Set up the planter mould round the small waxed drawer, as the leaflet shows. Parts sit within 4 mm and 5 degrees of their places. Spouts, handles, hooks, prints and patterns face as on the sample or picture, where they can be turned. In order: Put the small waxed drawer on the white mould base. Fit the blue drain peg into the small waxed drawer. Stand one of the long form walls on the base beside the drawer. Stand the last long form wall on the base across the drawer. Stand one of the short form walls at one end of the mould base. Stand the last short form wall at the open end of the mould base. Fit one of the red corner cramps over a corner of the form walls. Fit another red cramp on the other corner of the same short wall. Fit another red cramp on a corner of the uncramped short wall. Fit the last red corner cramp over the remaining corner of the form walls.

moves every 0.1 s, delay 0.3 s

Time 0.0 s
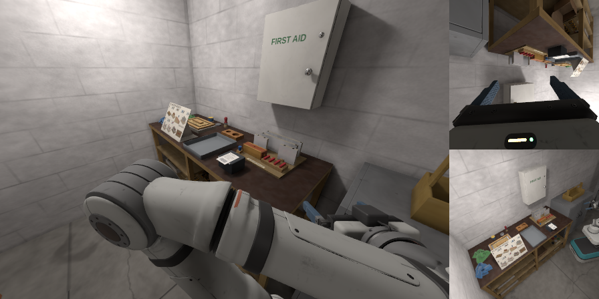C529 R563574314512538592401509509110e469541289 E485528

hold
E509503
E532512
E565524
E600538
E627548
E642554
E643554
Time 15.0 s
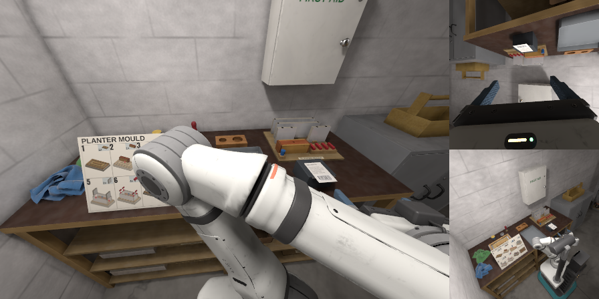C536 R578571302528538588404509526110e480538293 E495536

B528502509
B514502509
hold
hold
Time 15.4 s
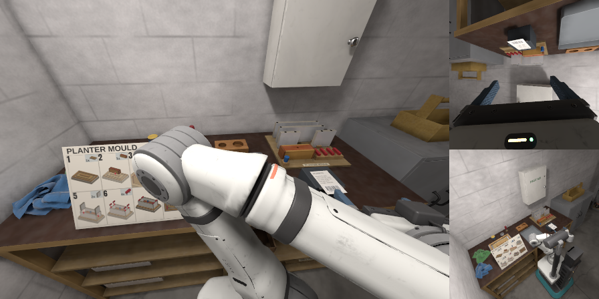C536 R578571302528539588404509526110e480538292 E495536

hold
hold
hold
B500500500
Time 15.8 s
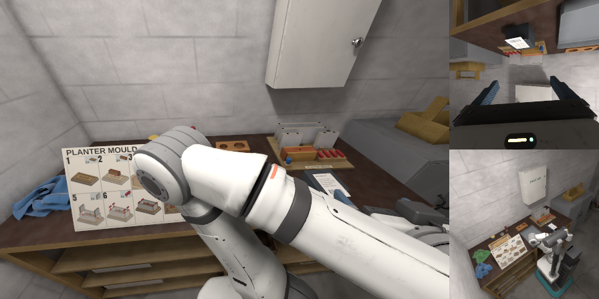C536 R578571302528539588404509526110e480538294 E495536

R500497500e500497500
R500492500e500492500
R500485500e500485500
R500480500e500480500
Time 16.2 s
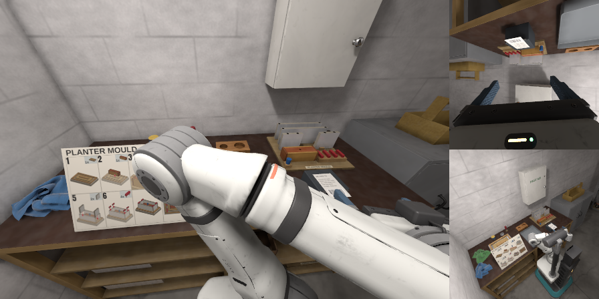C536 R578571302528539588404509526110e480538294 E495536

R500475500e500478500
R500472500e500478500
R500474500e500478500
R500477500e500478500
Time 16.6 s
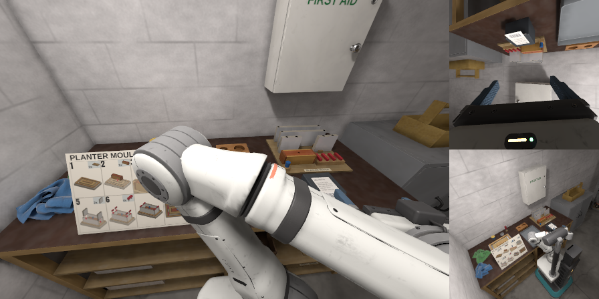C536 R578570302528539588404509526110e480539294 E495536

R500479500e500478500
R500478500e500478500
R500479500e500478500
R500478500e500478500
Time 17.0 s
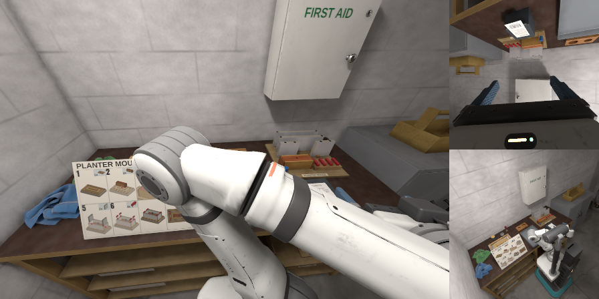C536 R578569302528539588404509526110e480540294 E495536

R500478500e500478500
R500478500e500478500
R500479500e500478500
R500478500e500478500
